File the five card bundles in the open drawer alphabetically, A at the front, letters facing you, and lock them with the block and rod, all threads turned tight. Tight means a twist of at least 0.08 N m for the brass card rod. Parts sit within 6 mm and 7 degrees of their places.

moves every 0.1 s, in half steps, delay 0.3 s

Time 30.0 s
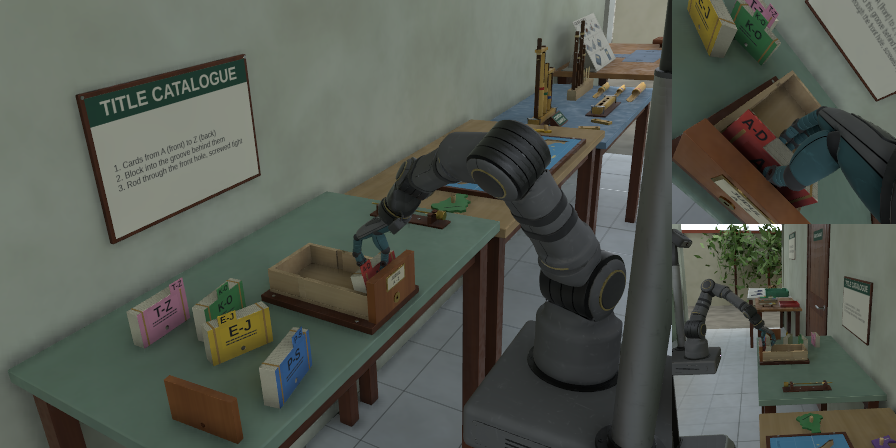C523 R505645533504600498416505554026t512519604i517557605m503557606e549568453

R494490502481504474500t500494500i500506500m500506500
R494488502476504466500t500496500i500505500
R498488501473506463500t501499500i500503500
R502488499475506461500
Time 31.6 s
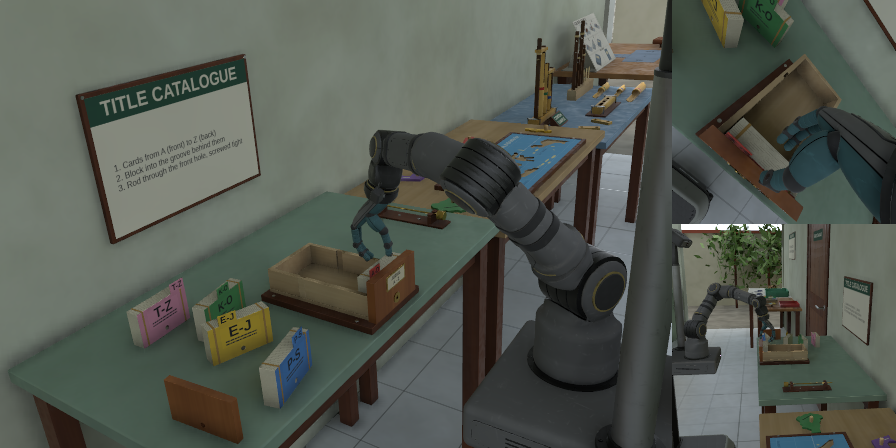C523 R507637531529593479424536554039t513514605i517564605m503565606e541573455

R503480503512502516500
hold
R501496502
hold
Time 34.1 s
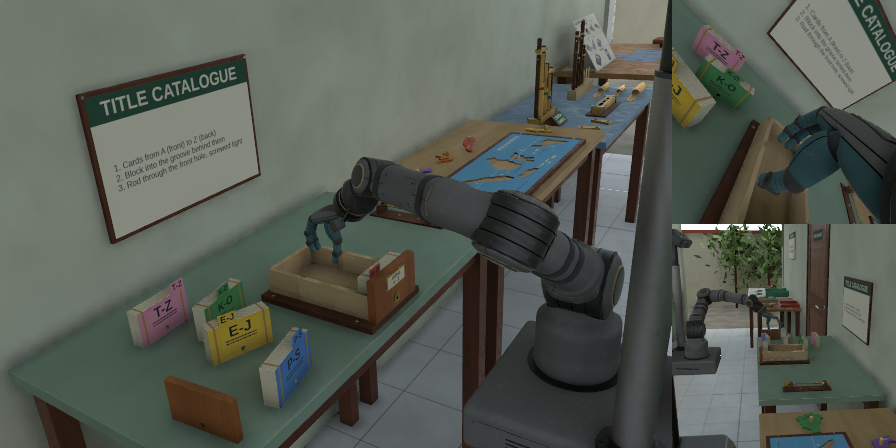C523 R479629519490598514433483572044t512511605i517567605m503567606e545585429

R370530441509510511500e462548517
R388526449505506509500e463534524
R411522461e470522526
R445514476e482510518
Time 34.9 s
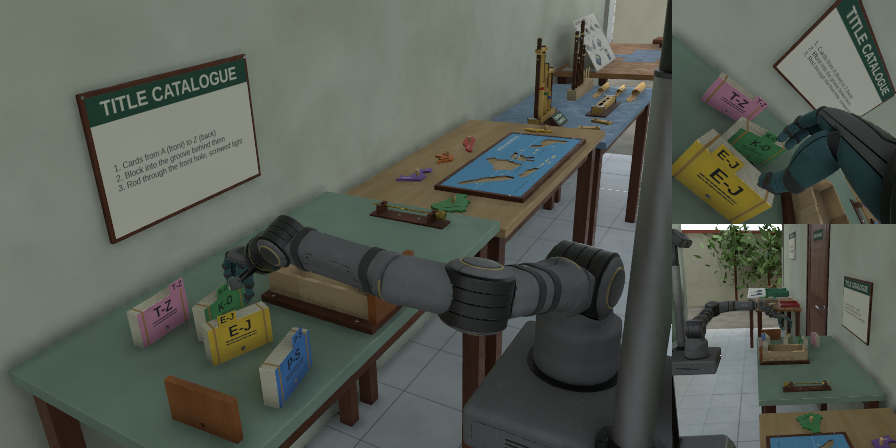C523 R442636502481594527446467577044t512511605i517567605m503567606e533604428

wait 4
R501498504
hold
hold
hold
R498522501500502500500
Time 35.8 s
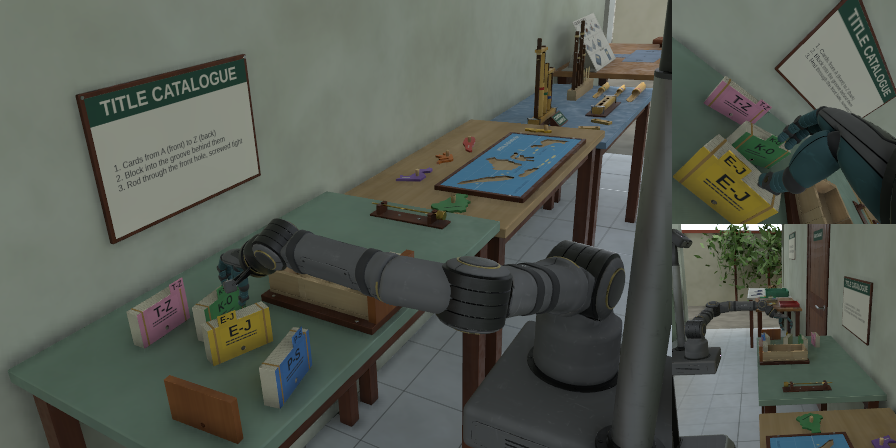C523 R441636501480594527446466577044t512511605i517567605m503567606e533604429

R496546501e494516500
R493566501500504500500e493518501
R493572501t500503500i500497500m500496500e493514504
R496566501t500506500i500495500m500494500e491512505
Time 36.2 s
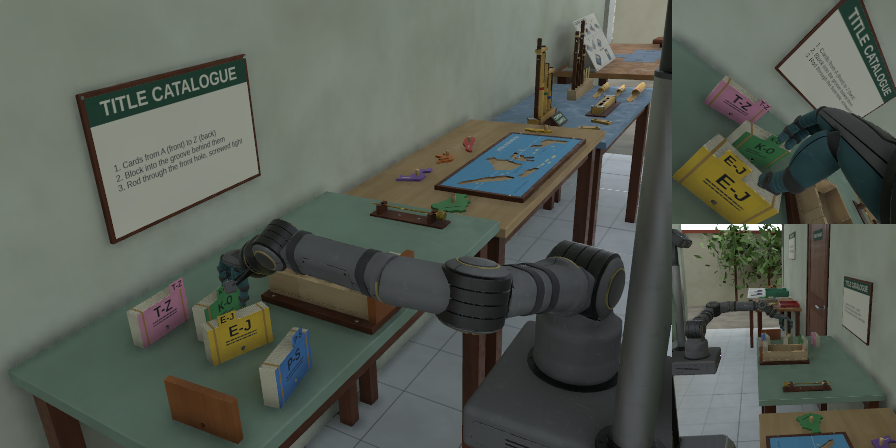C523 R441636502480594527446466577044t512511605i517567605m503567606e533604429

R498556501e495506504
R500538500t500505500i500495500m500494500e497502503
Rt500504500i500495500m500494500e498500501
R500508500500500500500t500504500i500495500m500499499
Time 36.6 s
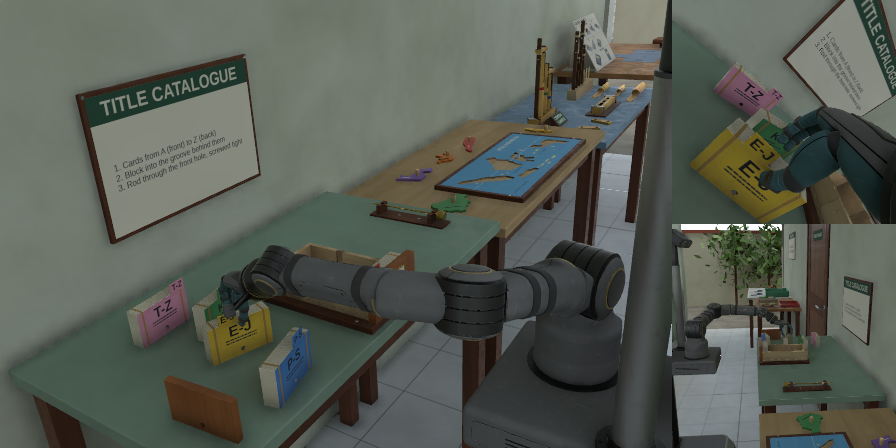C523 R439648502481594528447466578037t513514605i517564605m503563606e532607429

Rt500500499i500495500
Rt500505499i500497499m500496499
Rt501515496i500490497m501492498
Rt502526492i500485495m501489497
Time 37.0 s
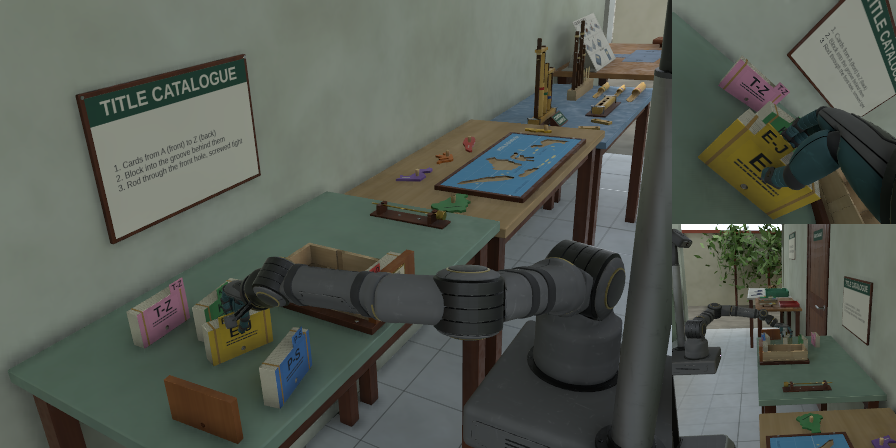C523 R439651501481594528447466578030t513518605i517559606m503560606e531607430

Rt503529490i500483494m501489496
R501494502
R503470503
R505438506
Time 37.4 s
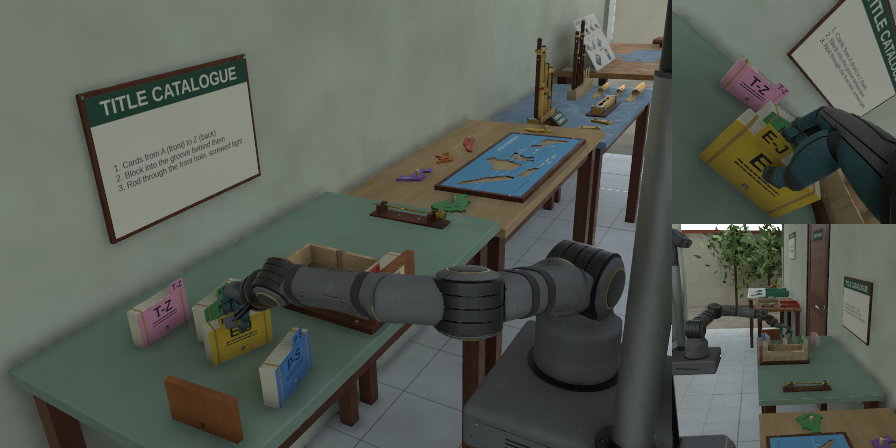C523 R439652501481594528447466578026t513519604i518557605m504558605e531607430

R517404514500496500500
R534386524500494497500
R558388540499488493500
R578402554498484491500
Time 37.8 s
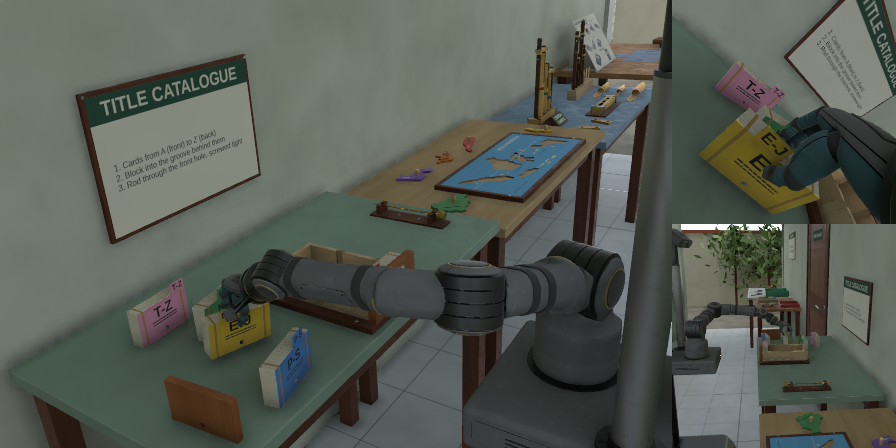C523 R440647502481594528447466578025t513519604i519557605m504558605e532606430

R596426568497480490500
R608450576498478489500
R615472581497476487500
R619488583495474485500
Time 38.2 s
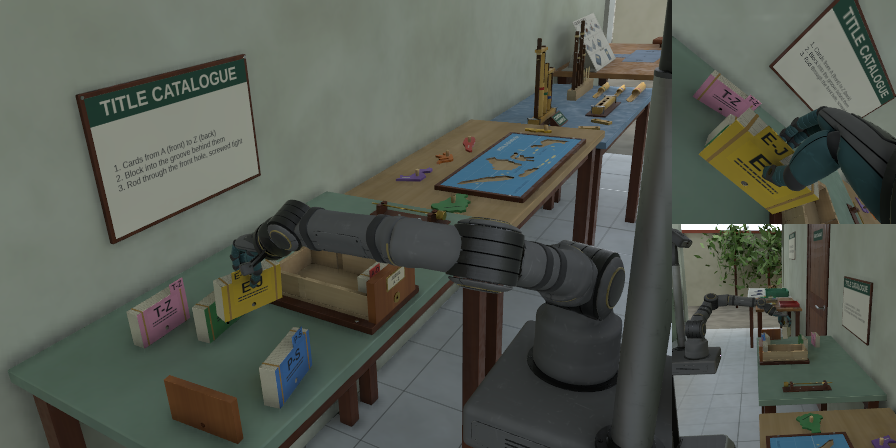C523 R448630507482595526441468575025t513519604i519557605m504558605e537592432

R620498581494474484500
R620502581491476481500
R616506580488478476500t504528490i498484495
R610506579484482472500
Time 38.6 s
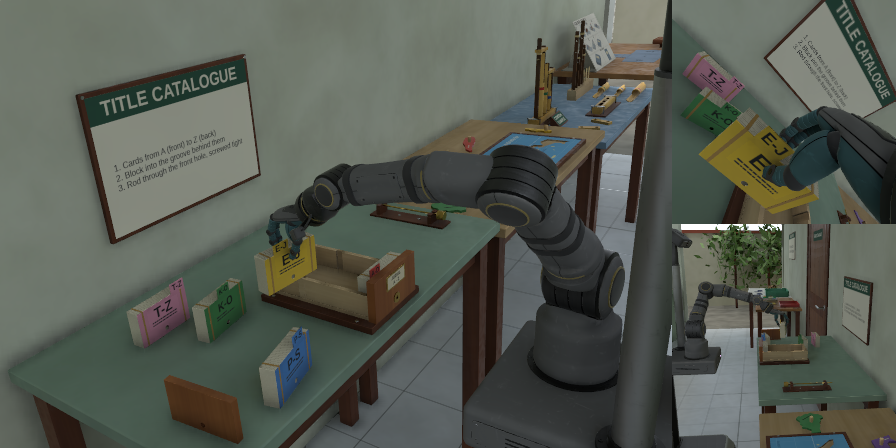C523 R466625520485596522430474567025t513519604i519557605m504558605e549573441

R597506572478488469500
R580506563476492466500
R559504547478498469500
R540504534482500473500
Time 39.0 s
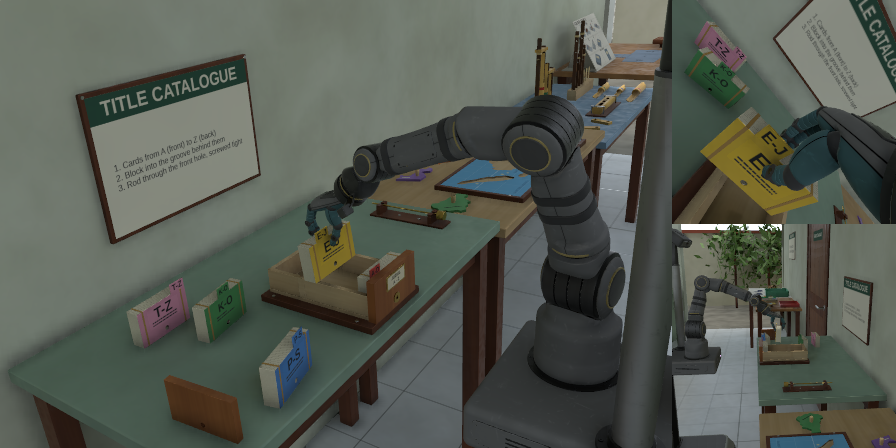C523 R484626532496599515421488560025t514520604i517557605m504557605e561562457

hold
R511502509
R505500503497500497500
hold
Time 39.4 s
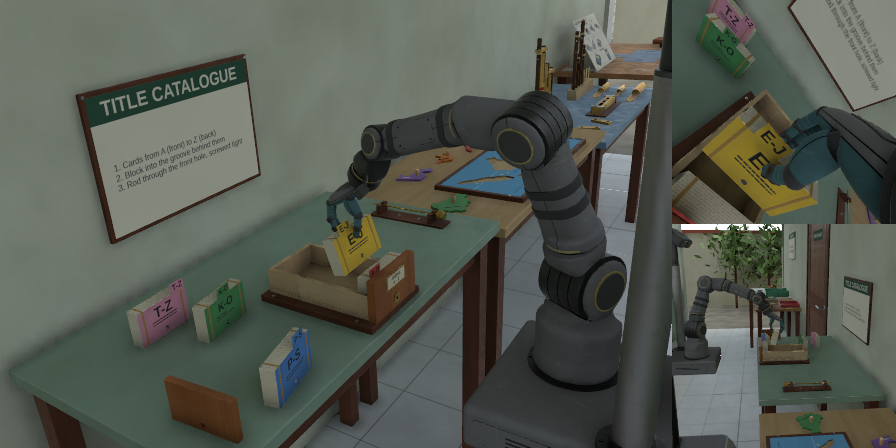C523 R494627539511599504419507558025t514520604i517557605m504557605e560561464

hold
Rt501527490
R500500503
R503510500501494502500
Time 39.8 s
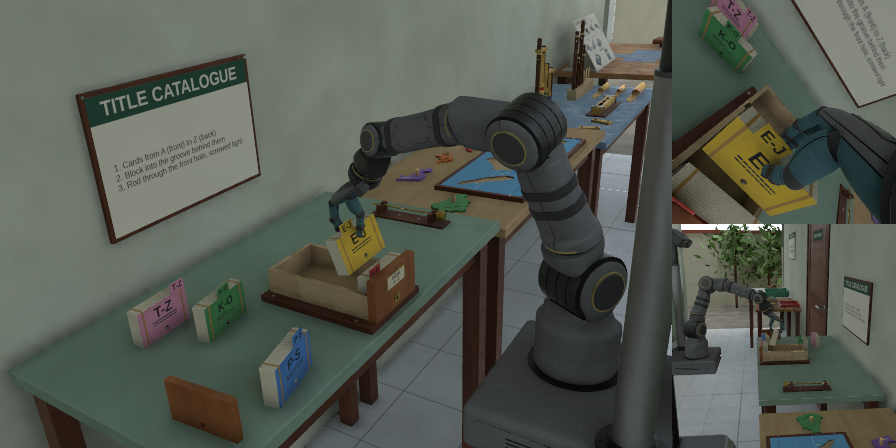C523 R495628539514599502419510558025t514520604i517557605m504557605e558562465

R506520500504488505500
R506526498504488505500
R505528496504490505500
R500524494
R499522493
R499522493
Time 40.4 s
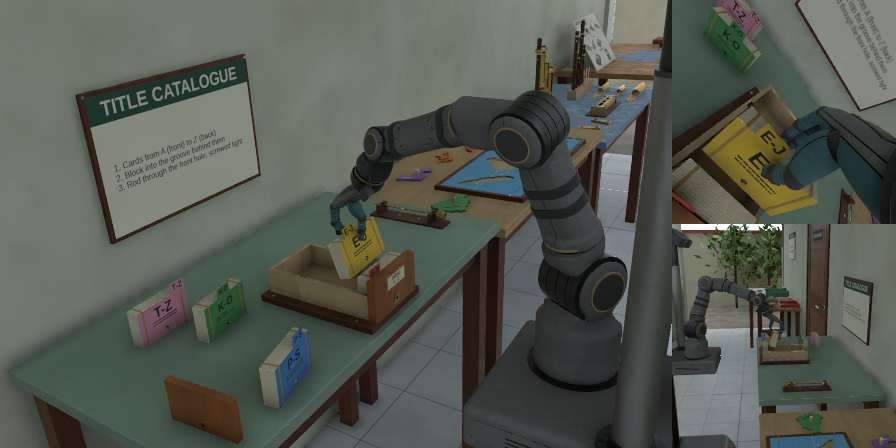C523 R496630539512599504417508555025t514520604i517557605m504557605e560561466

R502522496498500501500
R507530502494500505500t500527490
R509538508488500508500
R512546508488500508500
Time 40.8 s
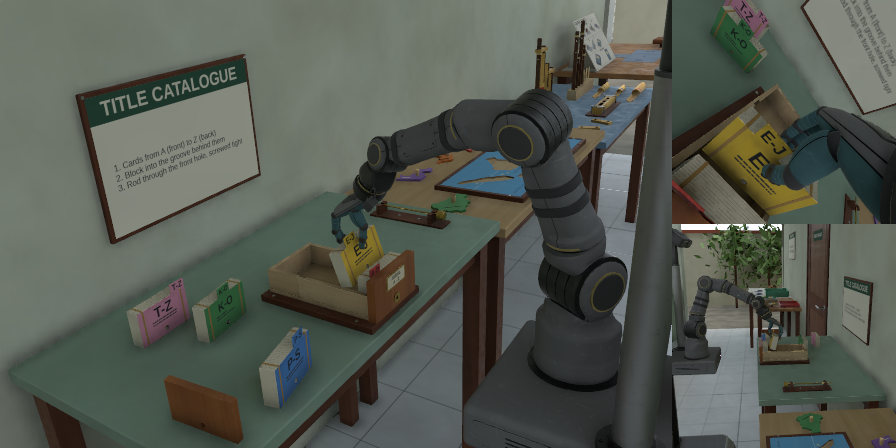C523 R496634538511599505415507553025t514520604i517557605m504557605e560561466

R512548505490500506500
R516540500494500505500
R515526495
R512514495
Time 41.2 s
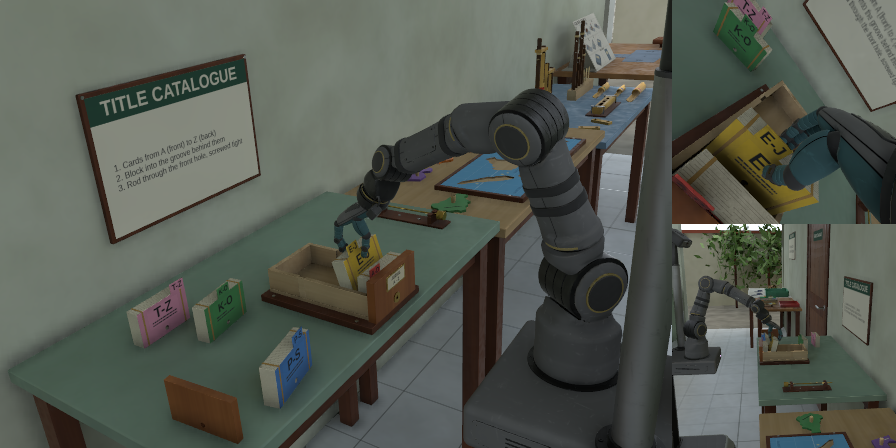C523 R497640538508600501415506553025t513520604i517557605m504557605e560561468

hold
hold
hold
hold
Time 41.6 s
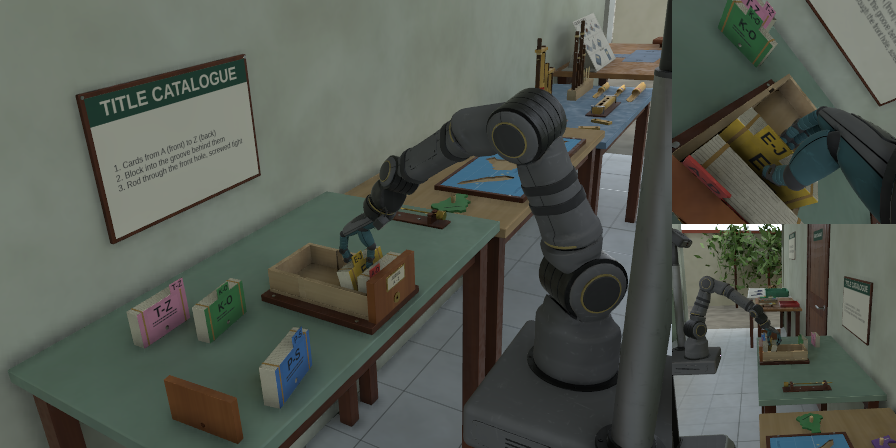C523 R499645538506600498415506552025t513520604i517557605m504557605e560561470

Rt500514496i500492498m500495498
R500500503t499500500i500499500m500499500
R498500504t500499500i500501500m500501500
R495500504499500498500t500499500i500502500m500502500
R495496504493502492500t500499500i500503500m500503500
R495494504487504482500t500498500i500503500m500503500
R494488502481506474500t500494500i500506500m500505500
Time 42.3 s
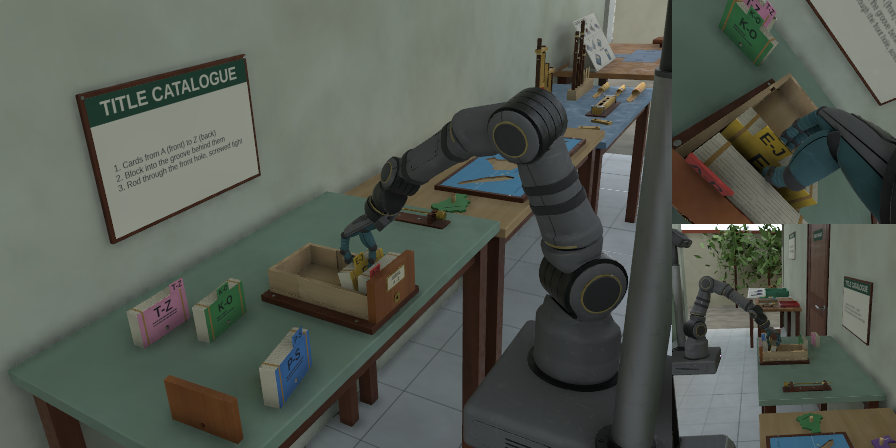C523 R499645538506600498415506552028t513517604i517558605m504558605e560561470

R494488502477506467500t500496500i500504500e436534502
R496486501474508464500t500498500i501502500e437538509
R500488500474508464500t500501500
R509490495480508470500i501500500
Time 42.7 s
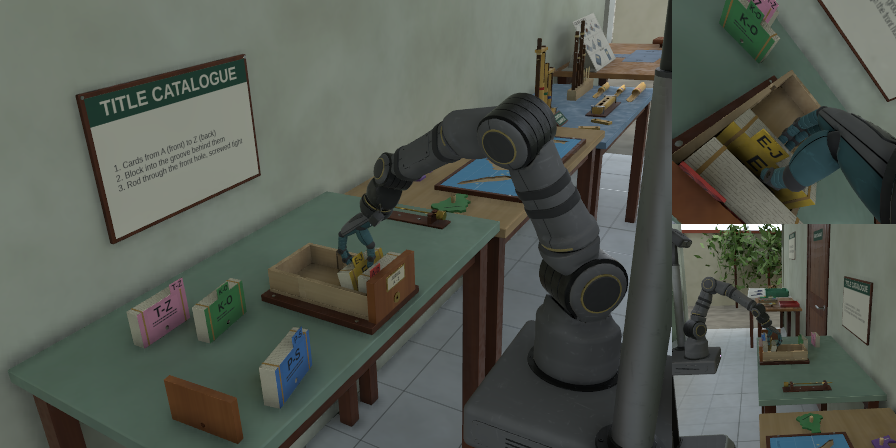C523 R498644538513599493417514553034t513515604i517562605m504562605e555564469

R515492490485506479500
R521494485491502487500
R522492486
R512480492501500502500
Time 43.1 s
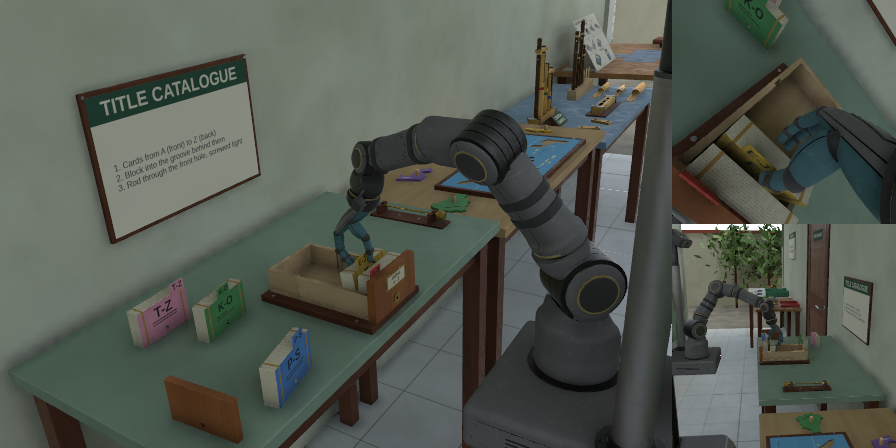C523 R499642537530593479423536553038t513513604i518564605m504564605e546569471

R503466500505500509500
R495454504514500519500
R497448503519500528500
R501448502524500534500
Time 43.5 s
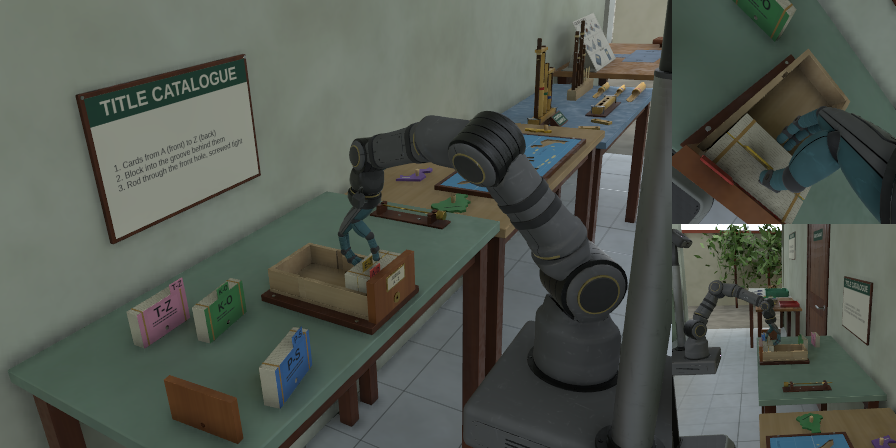C523 R501641535534591476426542552038t513514604i518564605m504564605e546569470

R503450500526500536500
R503458500523500533500
R503470500517500525500e594472517
R503486500509500516500e565484518
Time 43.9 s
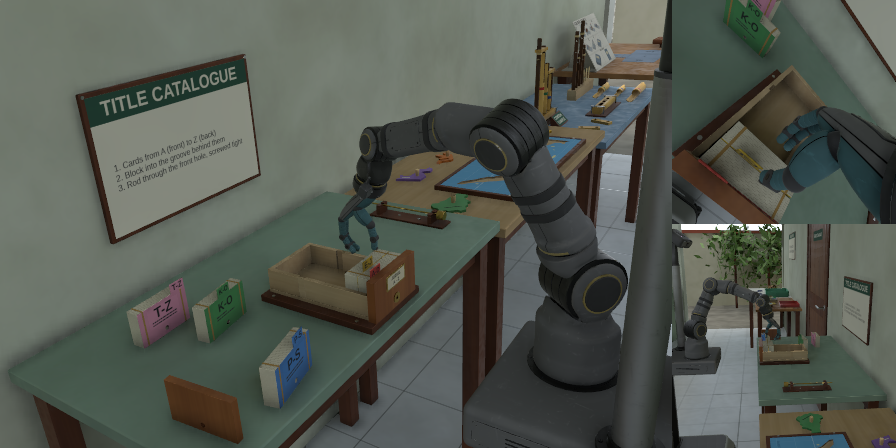C523 R501634535522596484422527556038t513514604i518564605m504564605e555564467

R500494500
hold
R498500501501500502500
hold
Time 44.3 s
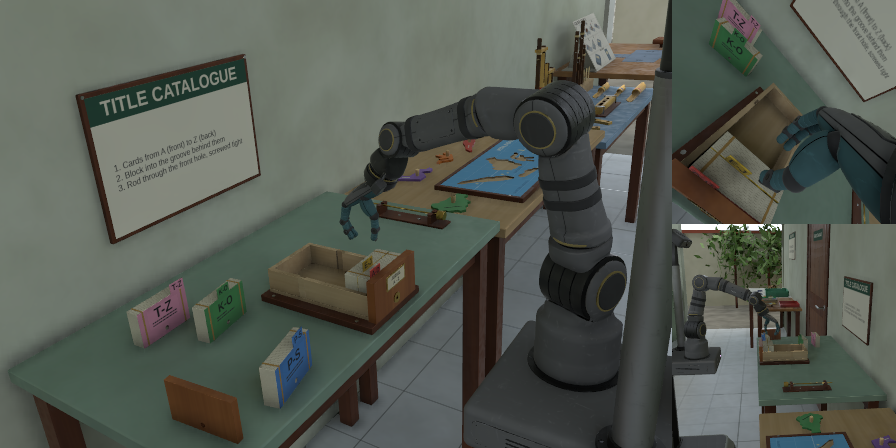C523 R501628536507600495419509558038t513514604i518564605m504564605e570559468

hold
hold
R475494495505498506500t500497500i500503500m500503500
R447490490510494515500
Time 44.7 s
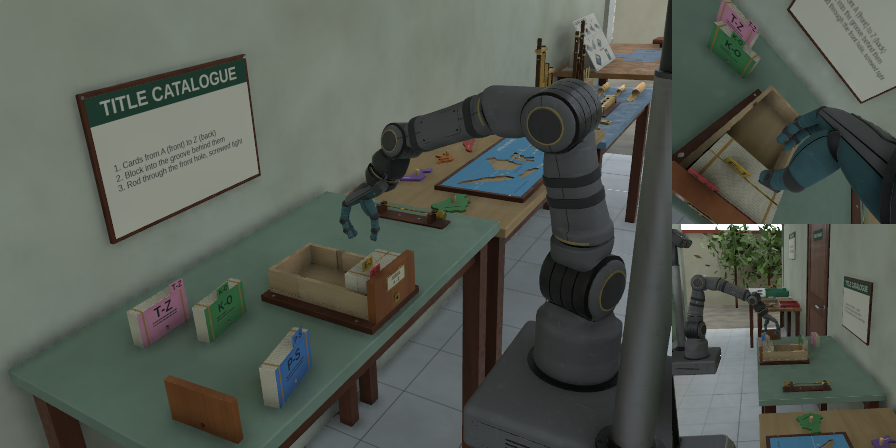C523 R501628536506600495419507558038t513514604i518564605m504564605e571558469

R413486485515492524500
R392486482516490528500
R378490481518490530500
R371496479518490530500
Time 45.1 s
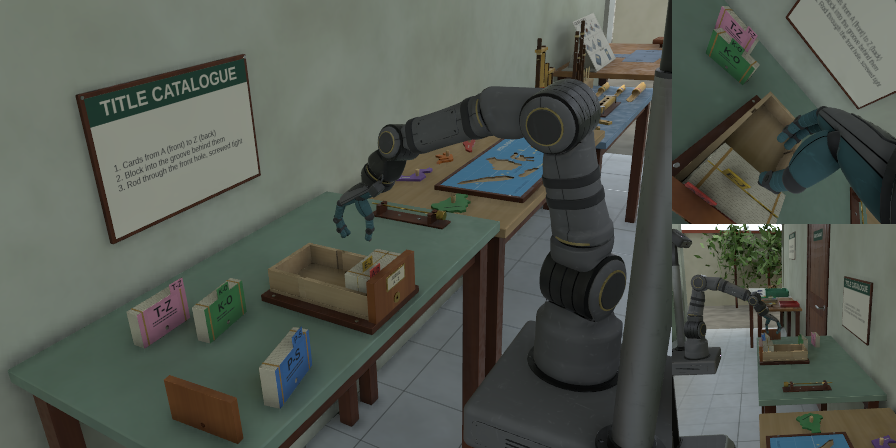C523 R496627535501600499418502557042t513512604i518567605m504567605e571558469

R368502479516490528500
R368508479515490527500
R370514480512492524500e416540491
R371520479511494519500e405552482
